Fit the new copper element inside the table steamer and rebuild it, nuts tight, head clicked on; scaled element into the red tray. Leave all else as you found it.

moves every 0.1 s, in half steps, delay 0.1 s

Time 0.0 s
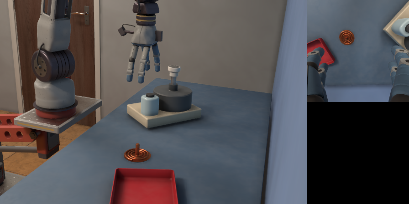C519 R497569518500600500536500593126t518426647i518574647m482574647r482426647e425479573

hold
R501492502t500504500i500496500m500496500r500504500
R502478506t500507500i500493500m500493500r500507500
R510472528t500510500i500491500m500491500r500509500
R524476561t500510500i500490500m500490500r500510500
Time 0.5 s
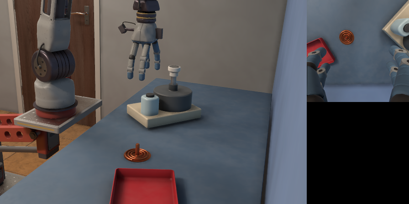C519 R497567519500600500536500593120t518432647i518568647m482568647r482432647e425478574

R535486587t500508500i500490500m500490500r500510500
R540492599t500506500i500489500m500489500r500511500
R542496605t500505500i500489500m500489500r500511500
R543496607t500506500i500489500m500489500r500511500
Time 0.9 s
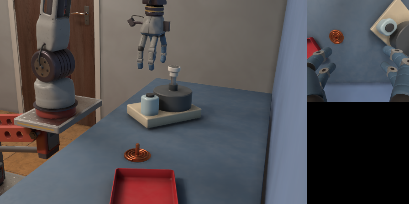C519 R504564537500600499536501593097t518442647i518555647m482555647r482445647e423478578

R543498607t500507500i500489500m500489500r500511500
R542498605t500508500i500489500m500489500r500511500
R542498605t500508500i500489500m500489500r500511500
R542498605t500508500i500496500m500496500r500504500
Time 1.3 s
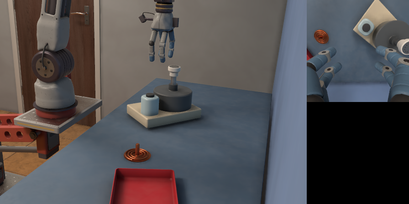C519 R513563558500600499536501593074t518451647i518542647m482542647r482458647e424478582

R541498606t500508500i500496500m500496500r500504500
R541498606t500508500
R542502602t500502500i500491499m500491499r500509499
R539508595t500514497i500476494m500476494r500524494
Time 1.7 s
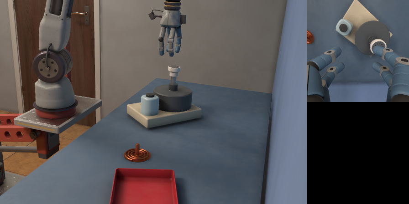C519 R522563580500600499536501593059t518461647i518537647m482537647r482463647e429478585

R529518570t500503500i500501500m500501500r500499500
R515524537
R505522512
R500512503t500498500
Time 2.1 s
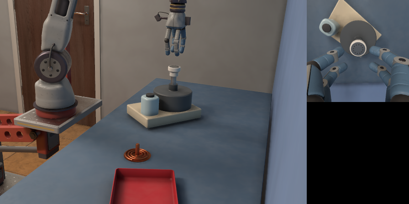C519 R527567592500600500536500593052t518465647i518533647m482533647r482467647e435480588

hold
hold
hold
R502510499
R502522499
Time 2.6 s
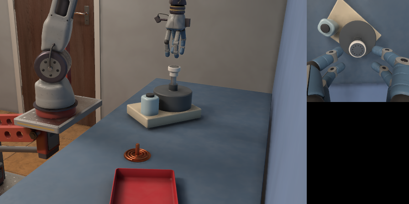C519 R527568592501600500536500593056t518464647i518536647m482536647r482464647e435480588

R500542497500500503500
R500556497
R503558497
R502548499
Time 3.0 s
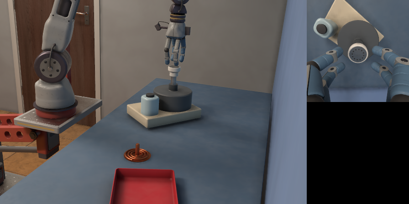C519 R527577592499600500536500593056t518464647i518536647m482536647r482464647e439481588

R500536500
R498526501
R500512500
hold
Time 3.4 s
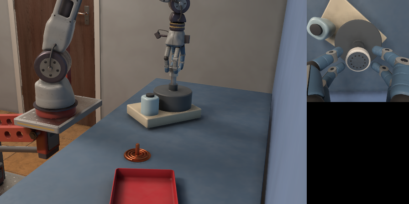C519 R527584592499600500536500593056t518464647i518536647m482536647r482464647e442482588

hold
R500500500
Rt500502500i500498500m500498500r500502500
Rt500505500i500494500m500494500r500505500
Rt500509500i500491500m500491500r500509500
Rt500510500i500489500m500489500r500511500
Rt500511500i500489500m500489500r500512500
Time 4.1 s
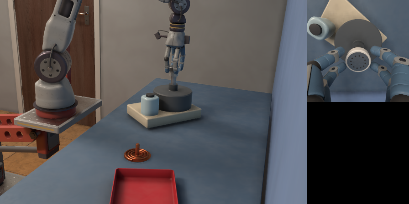C519 R527584592499600500536500593046t518469647i518531647m482531647r482468647e442482588

Rt500511500i500489500m500489500r500512500
Rt500501499i500497499m500497499r500502499
Rt500513495i500480492m500479492r500519492
Rt500525488i500463481m500462481r500536482
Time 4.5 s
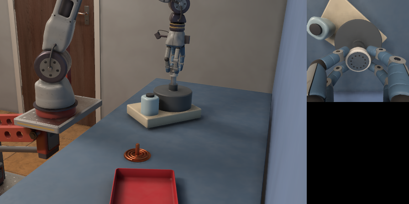C519 R527584592499600500536500593033t519476648i518525648m482526648r482476648e442482588

Rt500533483i500454473m500453472r500546473
R500498500
R500490500i500456474
R500480500r500544474
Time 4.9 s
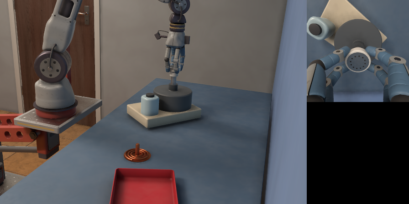C519 R527584592499600500536500593028t520479646i518522646m482523646r482477646e442482588

R500470500
R500468500
R500466500
R499468506
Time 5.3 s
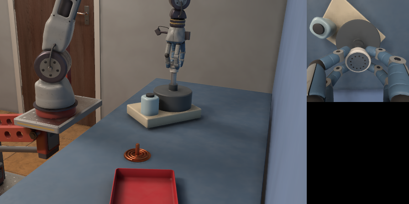C519 R527579592500600500536500593027t520479645i518522646m482523646r482478646e440481588

R497474531
R494488559
R493516583
R494544593
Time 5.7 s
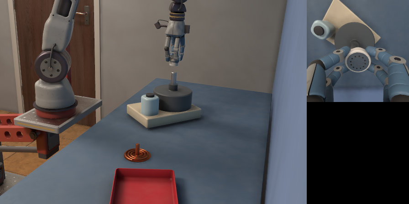C519 R527574598499600500536500593027t520479645i518522646m482523646r482478646e438481589

R493562599
R492562600
R492560600
R492562600
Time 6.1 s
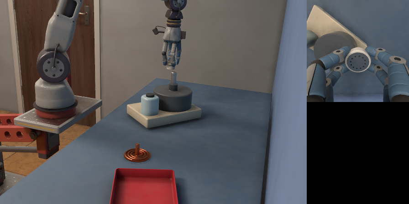C519 R526584617499600499536501593027t520479645i518522646m482523646r482478646e443483596

R492564597
R492564594
R494572588502500499500
R494584578
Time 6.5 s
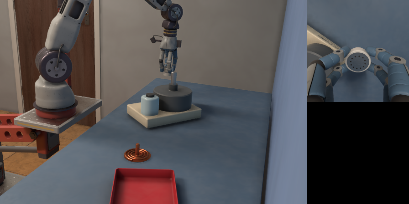C519 R524597638499600499536501593027t520479645i518522646m482523646r482478646e450487605

R494596559
R494600543t498530485i501456474m501455473r501544474
R497588525
R500570513
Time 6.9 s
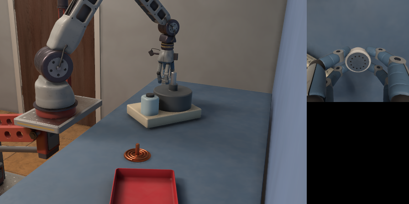C519 R523616651500600500536501593027t520479645i518522646m482523646r482478646e459494615

R500546503
R500528500i501456474m501455473r501544474
Ri501456474m501455473r501544474
R502504499i501456474m501455473r501544474
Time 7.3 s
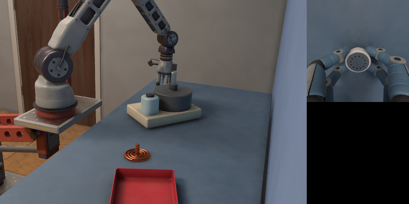C519 R523627652500600500536500593027t519479645i518522646m482523646r482478646e464498619

Ri501456474m501455473r501544474
Ri501456474m501455473r501544474
Rt499523490i501465483m501464482r501535483
Rt500508497i500487496m500486496r500513496
Rt500499500i500500501m500500501r500500501
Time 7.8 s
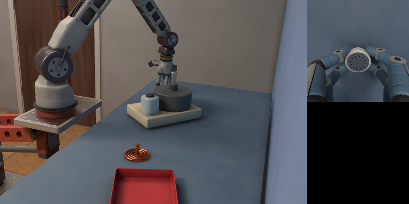C519 R523628652500600500536500593028t519479645i518522646m482523646r482477646e464499619

Ri500501500m500501500r500499500
hold
Rt500500499i500500499m500500499
Rt500498500i500502500m500502500r500498500
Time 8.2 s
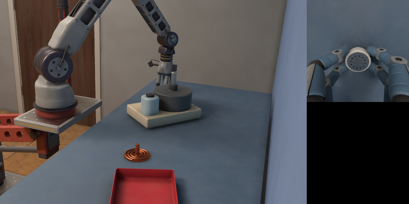C519 R523628652500600500536500593033t520476646i518525647m482526647r482475647e464499619

Rt499493501i500507500m500506500r500493500
Rt499487501i500511500m500511500r500488500
Rt499490501i500510500
Ri500505500m500505500r500495500
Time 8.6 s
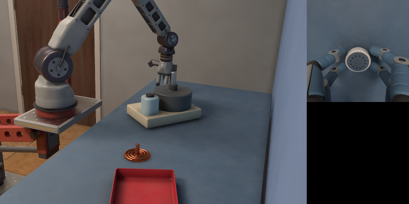C519 R523628652500600500536500593050t519467647i518533647m482533647r482467647e464499619

hold
R500498500
R500486500
R500470500
R502444496
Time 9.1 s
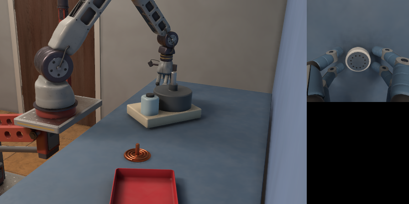C519 R523627652500600500536500593056t519464647i518536646m482536647r482464647e464498619

R506424485500498500500
R514414460500494500500
R522422435500490500500
R524432418500488500500
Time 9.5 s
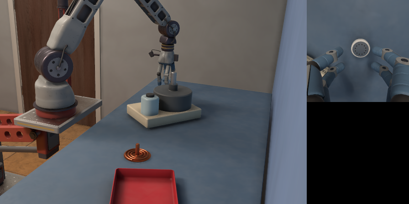C519 R524613649500600500534500594056t519464647i518536646m482536647r482464647e458493613

R523438411500488500500
R520440408498488501500
R518440408498488501500
R512438407500486500500
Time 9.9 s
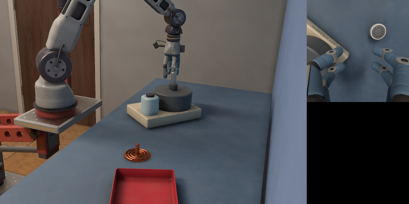C519 R529599631500600501526499597056t519464647i518536646m482536647r482464647e453488603

R506438407500486500500
R499438408497488500500
R494444407497488500500
R489460405500486500500
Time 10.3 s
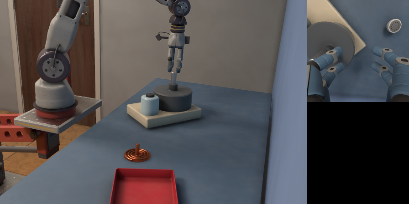C519 R530587612500600500517500599056t519464647i518536646m482536647r482464647e446484594

R486488408500488500500
R488538432498490501500
R493578459
R499590483
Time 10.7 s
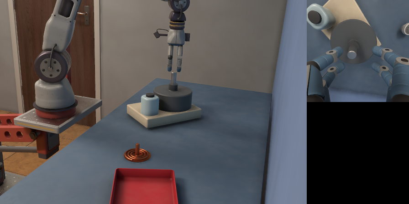C519 R527584594500600500508500600056t519464647i518536646m482536647r482464647e442482589

R498574494
R500552500
R498534501
R500516500
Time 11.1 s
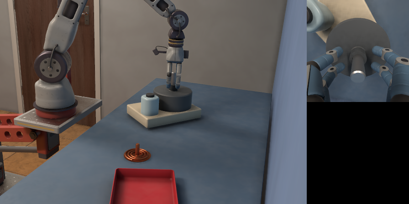C519 R527600592499600500508500600056t519464647i518536646m482536647r482464647e449485588

hold
R500500500
hold
Rt500502500i500498500m500498500r500502500
Rt500505500i500495500m500495500r500505500
Rt500505500m500495500r500505500
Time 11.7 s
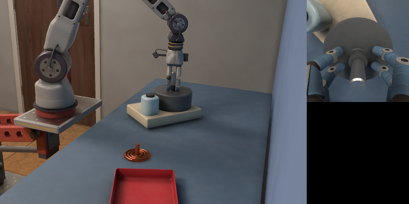C519 R527602592500600500508500600055t519464647i518536647m482536647r482464647e450485589

Rt500506500i500495500m500495500r500505500
Rt500506500i500495500m500495500r500505500
Rt500506500i500495500m500495500r500505500
Rt500506500i500495500m500494500r500505500
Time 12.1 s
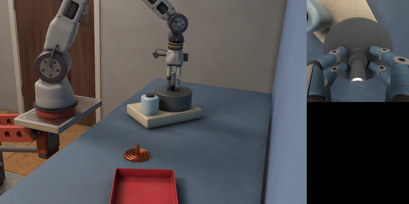C519 R527602592500600500508500600042t519471647i518530647m482530647r482470647e450485589

Rt500506500i500495500m500494500r500505500
Rt500506500i500495500m500494500r500505500
Rt500506500i500495500m500494500r500505500
Rt500506500i500495500m500494500r500505500
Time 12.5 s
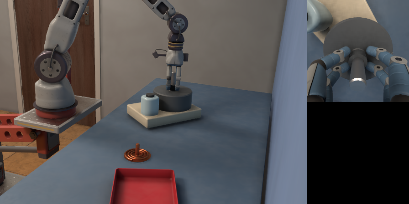C519 R527602592500600500508500600029t519479647i518524647m482523647r482476647e450485589

Rt500506500i500495500m500494500r500505500
Rt500506500i500495500m500494500r500505500
Rt500501500i500495500m500499500r500505500
Ri500495500r500501500
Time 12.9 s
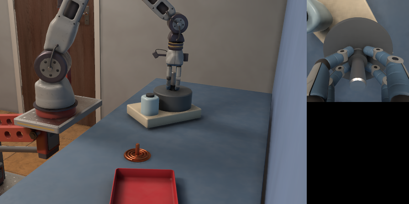C519 R527602592500600500508500600016t519486647i518518647m482518647r482481647e450485589

Ri500495500
Rt500506498i500495498m500492497r500507498
Rt500513495i500487494m500482493r500517493
Rt500515494i500484493m500480492r500520492
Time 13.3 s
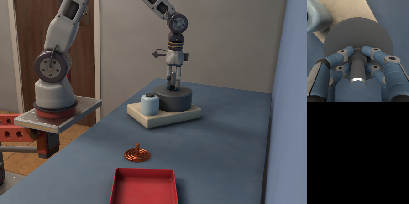C519 R527602592500600500508500600012t519487647i518514647m482517647r482482647e450485589

Rm500480492
R500498500i500486494
R500486500t499509496
R500472500
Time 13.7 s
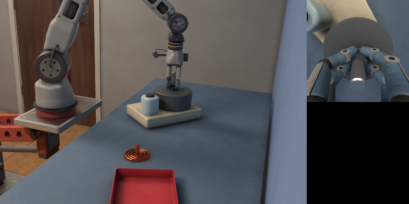C519 R527602592500600500508500600004t519492645i518511645m482516647r482484646e450485589

R500456500
R500444500
R500438500t499510495i500485493m500479491r500520492
R500438500t499512494i500482491m500476489r500523490
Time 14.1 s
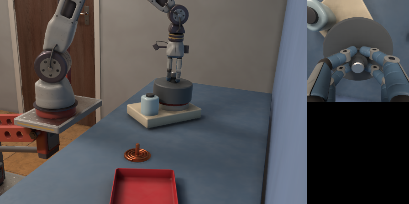C519 R527592592500600500508500600004t519492645i518511645m482516647r482484646e446483588

R503440500t499513493i500480490m500474488r500525488
R501436502
R503426500
R506412501500498500500
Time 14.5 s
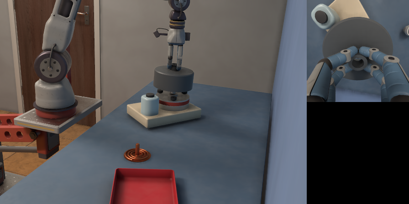C519 R527579592500600500508500600001t519493645i518510645m482516646r482484646e440481588

R525408505500496500500
R546410512500492500500
R573440520500488500500
R594472526500484500500
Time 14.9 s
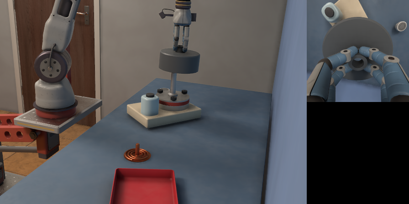C519 R533561594500600500504500600001t520493645i518510645m482516646r482484646e439481588

R607506529500482500500
R608520528500482500500
R608530528500482500500
R604536529502482499500
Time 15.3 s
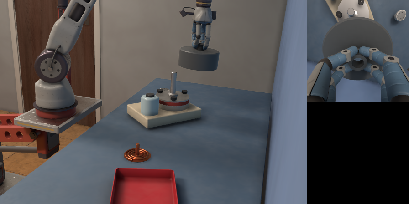C519 R555562599499600499491500600001t520493645i518510645m482516646r482484646e458489591

R594550526502484499500
R583566522502486499500
R564586518500490500500
R543600511500494497500
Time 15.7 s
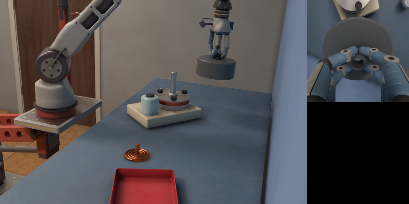C519 R573573604499600500481500598001t520493645i518510645m482516646r482484646e478503594

R522608505500496497500
R507610502
R500612500500500500500
R497606500
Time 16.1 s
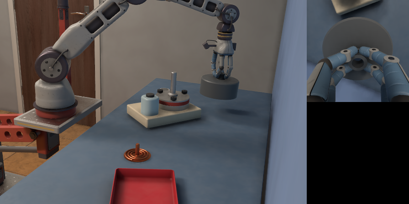C519 R577595605500600500478500598001t520493645i518510645m482516646r482484646e486510595

R499588498
R500564500
R500542500
R500524500
